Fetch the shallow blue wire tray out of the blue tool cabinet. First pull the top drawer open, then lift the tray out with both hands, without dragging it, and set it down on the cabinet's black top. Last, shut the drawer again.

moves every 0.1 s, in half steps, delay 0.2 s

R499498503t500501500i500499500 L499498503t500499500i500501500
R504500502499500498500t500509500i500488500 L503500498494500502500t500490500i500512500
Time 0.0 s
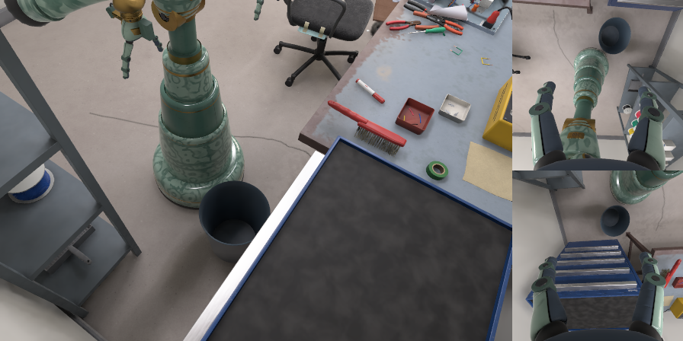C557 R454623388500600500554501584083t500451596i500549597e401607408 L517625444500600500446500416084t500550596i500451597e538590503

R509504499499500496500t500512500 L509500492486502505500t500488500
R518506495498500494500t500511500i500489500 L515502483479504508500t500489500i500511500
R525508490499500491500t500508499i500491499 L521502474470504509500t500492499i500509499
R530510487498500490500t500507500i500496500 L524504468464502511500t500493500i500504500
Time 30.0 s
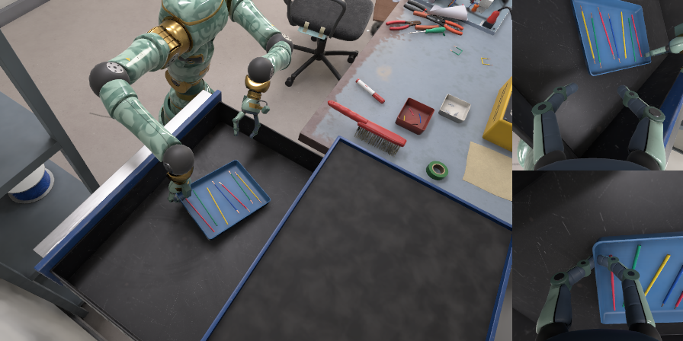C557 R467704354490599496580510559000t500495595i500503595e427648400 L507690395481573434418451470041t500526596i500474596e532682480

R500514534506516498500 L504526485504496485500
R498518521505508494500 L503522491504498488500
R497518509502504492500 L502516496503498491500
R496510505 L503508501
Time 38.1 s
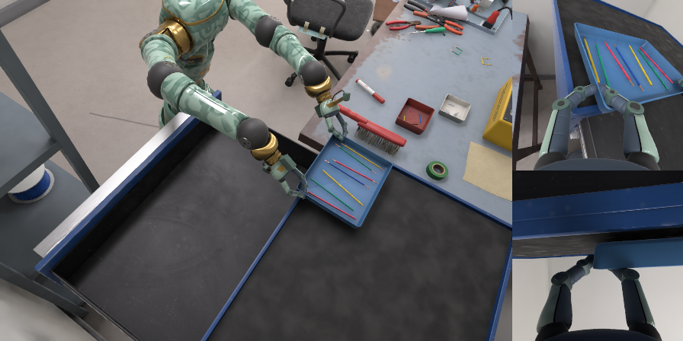C557 R540670341568556452557500582000t500494597i500504597e460647401 L567669382545541420424470442000t500505596i500495595e521663473

hold
hold
hold
hold
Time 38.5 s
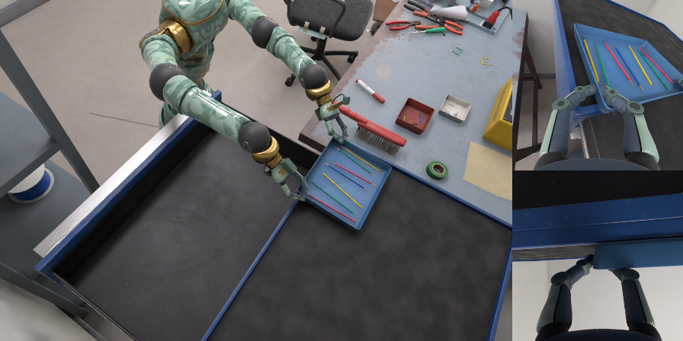C557 R540672341568556453557500582000t500494597i500504597e460648401 L568671382545541421424470442000t500505596i500495595e519663472

Rt500503499i500496499 Lt500497499i500503499
R497496507t500499500i500499500 L497496509t500499500i500500501
R497494507t500498500i500502500 Lt500502500i500498500
Rt500496500i500504500 L495494511t500504500i500496500
R496492505t500491499i500511499 L491484511t500508500i500492500e515502507
R495490506t500493499 L489474512t500507500i500492501e525498512
R496486508t500496500i500507500e504502499 L485468517501500502500i500495501e526490516
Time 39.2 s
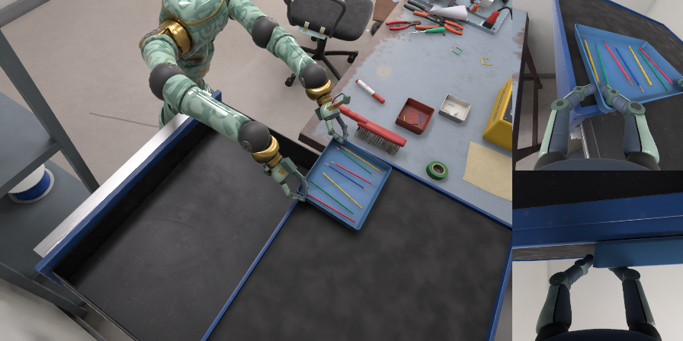C557 R540672341568556453557500582003t500491597i500505597e460648401 L568671382545541421424470442004t500508597i500493596e519663472

R494482509i500503500e504498502 L479464519501502504500
R491476508e502496503 L463470523504504512500i500499500
R490468510e499492503 L441476531509508520500
R484466509e494492502 L423486539510510525500
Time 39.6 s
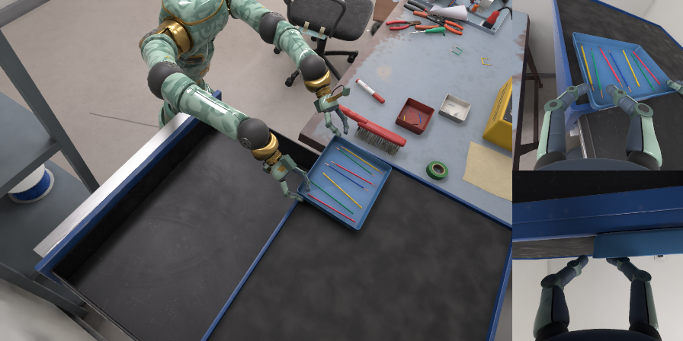C557 R540669342568556452557500582018t500485597i500514597e459647401 L565665383544542421424469442017t500514597i500486597e526661476

R477468509e488490501 L409492544510510525500
R471472508e480494499 L404498545512510524500
R466476504 L403502543510510522500
R462480502 L403506543509508520500
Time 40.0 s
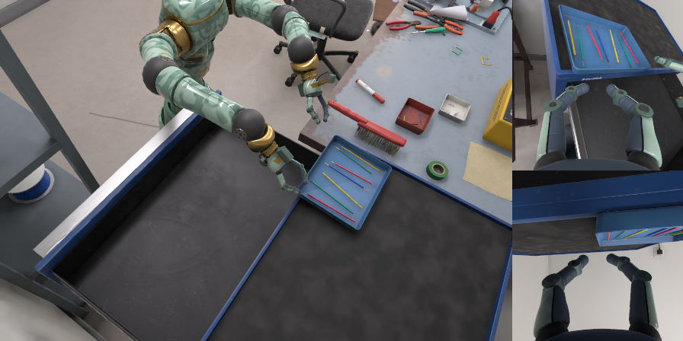C557 R537663343568556452557500582018t500485597i500514597e457644402 L550662390531554422427461444018t500515597i500486597e535660484

R462484502 L404508545509508520500
R461486500 L407510545511508519500
R460490499 L408512547510508518500
R458492500501500502500 L408512547510508518500
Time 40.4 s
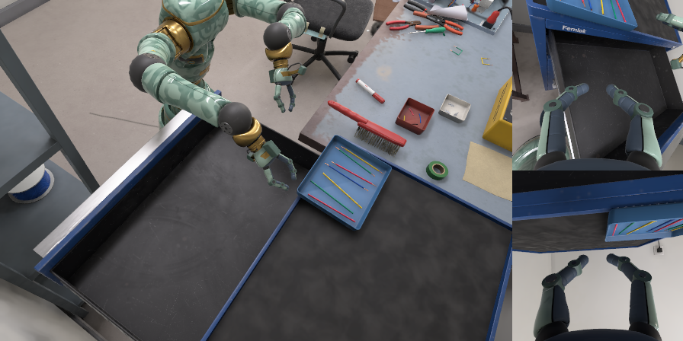C557 R529659342568556452557500582018t500485597i500514597e449642401 L530663399517563425430454445018t500515597i500486597e538660488

R458492500 L410514546510508518500
R460492499 L410516546510508518500
R460492499 L411518547510506518500
R461492500 L412520549510506518500
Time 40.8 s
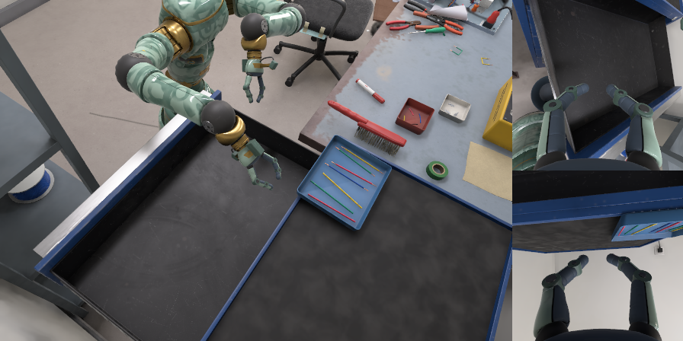C557 R521657341567557453557500582018t500485597i500514597e442642401 L510667408504570429433449446018t500515597i500486597e539661488

R460494501 L412520549510508518500
R460494501 L412522549513508518500
R458492500 L412526549513506518500
R461492500 L415530549513504518500
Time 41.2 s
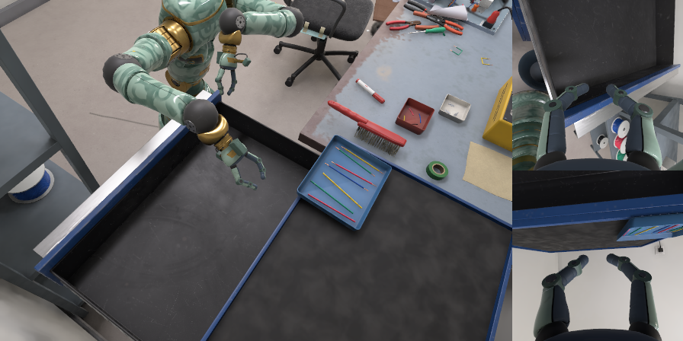C557 R512656340567557453557500582018t500485597i500514597e435643401 L491671418491575434437445445018t500515597i500486597e537663486

R461494500 L419534549511502519500
R464494501 L435540543511500519500
R470494502 L452544533510498515500
R477496502 L476542519508494509500
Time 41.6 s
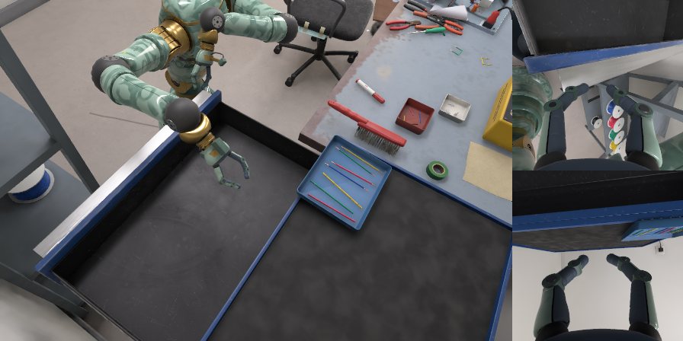C557 R504655339567557453557500582018t500485597i500514597e429645401 L472678428479579442444442442018t500515597i500486597e533666481

R482496503 L495536506506492505500
L503522501
R496496505
R498498504
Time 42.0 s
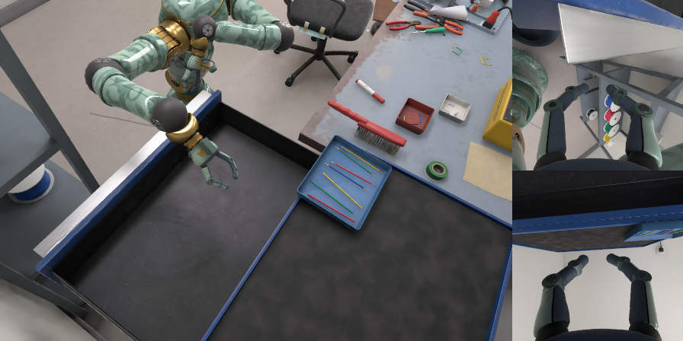C557 R499655339567557453557500582018t500485597i500514597e425647401 L466687432474580446451441436018t500515597i500486597e532672479

hold
Rt500495500i500506500 Lt500494500i500505500
Rt500483500i500517500 L503498501
Rt500480500i500520500 L510498498498500497500
L517498493497498495500t500494500i500505500
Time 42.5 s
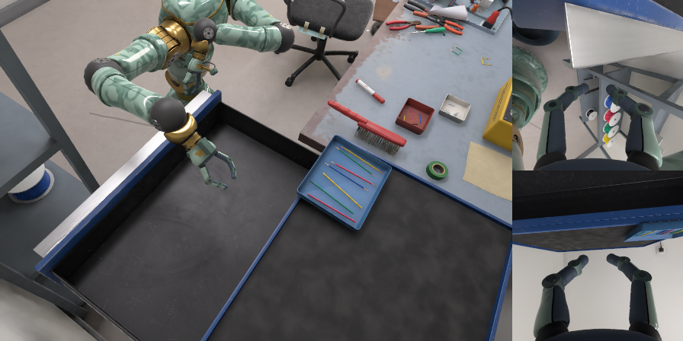C557 R498654339567557453557500582020t500484597i500515597e425647401 L467688432474580446451441435017t500514597i500486597e532673479

L524498486497498492500t500495500i500505500
L539498475495500489500t500494500i500505500
L555498467494498485500i500505500
L577500454491496480500i500505500
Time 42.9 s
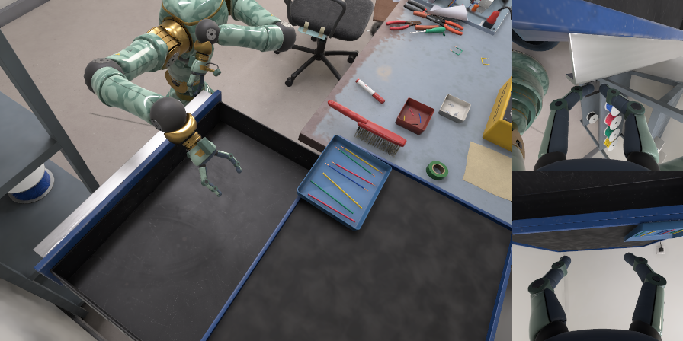C557 R498654339567557453557500582057t500465597i500534597e425647401 L470688430478580445450442436003t500506597i500492597e533672480

L587500447490496475500t500491496i500513494
L591498442489496474500t500477483i500531474
L589498443489496474500t500469467i500537450
L589498443489496474500t500469464i500536444
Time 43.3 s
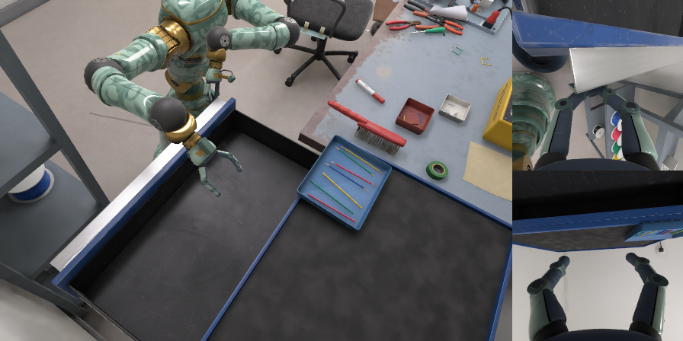C557 R499655339567557453557500582059t500464597i500535597e425647401 L484688421489579440443446438000t500503597i500495597e537670484

L589498446490496475500t500471466
L591498444490496475500t500474471
L591498444490498475500i500537445
L589498446489498474500
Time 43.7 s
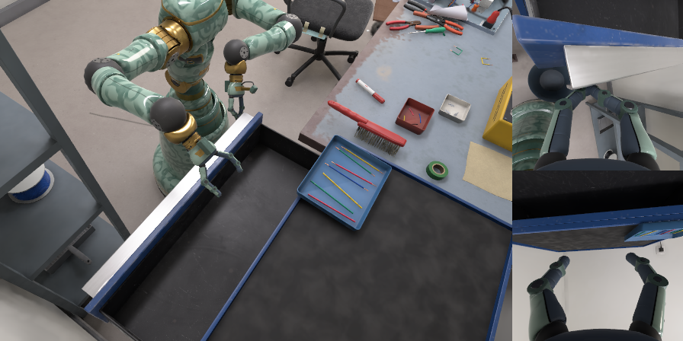C557 R498654339567557453557500582059t500464597i500535597e425647401 L503688408505575435435453440000t500497593i500495596e538669486

L587498447489496474500t500475471
L587498447490496475500
L587500447490496475500t500478478i500537457
L579500452490498478500t500483485i500533469
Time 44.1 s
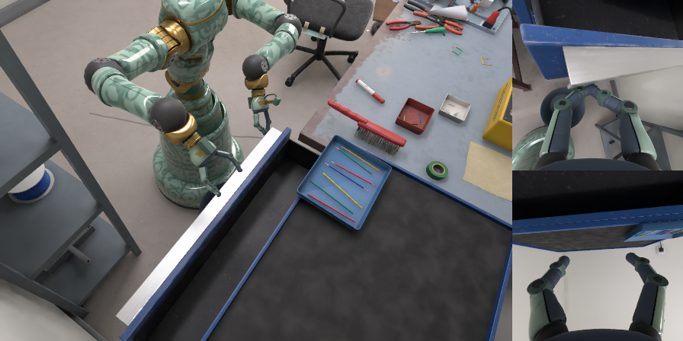C557 R498654339567557453557500582059t500464597i500535597e425647401 L522688396520568430428461442000t500497593i500495596e537668484

L569500459492498481500t500489491i500526481
L553498468494498485500t500496496i500516491
L541498474494498487500t500504501i500504499
L529498482496498491500t500503500
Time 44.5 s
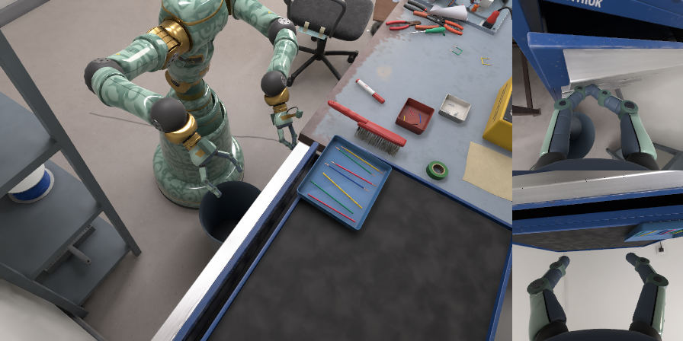C557 R498654339567557453557500582059t500464597i500535597e425647401 L539688385532559426424470443000t500497593i500495597e532669480

L522500490497498492500t500502500
L514500495
L506498498
L501498502499500498500
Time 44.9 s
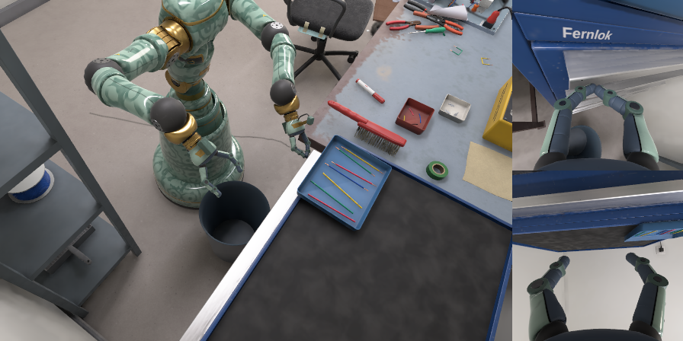C557 R498655339567557453557500582059t500464597i500535597e425647401 L547688380538554425422474442000t500502593i500495597e527670476

hold
Li500503499
hold
L497498507t500499499i500502499
